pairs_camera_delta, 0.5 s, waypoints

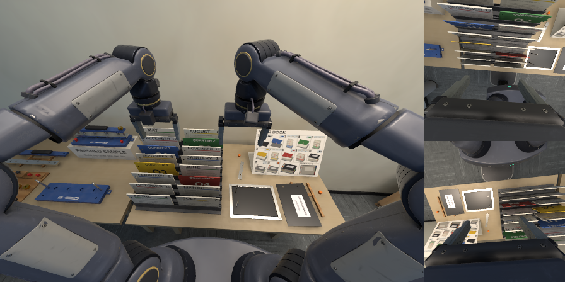R 89 0 438, 0 71 70, -100 -4 4, 110. L -175 -19 479, 0 71 70, 100 4 -4, 110. Base. Camera 1594, 0 -71 -70

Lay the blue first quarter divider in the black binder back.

R: position x=+0 y=+2 z=-3 rotation rx=+0.2 ry=+0.0 rz=+0.0 | L: position x=+0 y=+2 z=-4 rotation rx=+0.1 ry=+0.0 rz=+0.0 | base forward=+34 left=+3 turn_left=+0.5
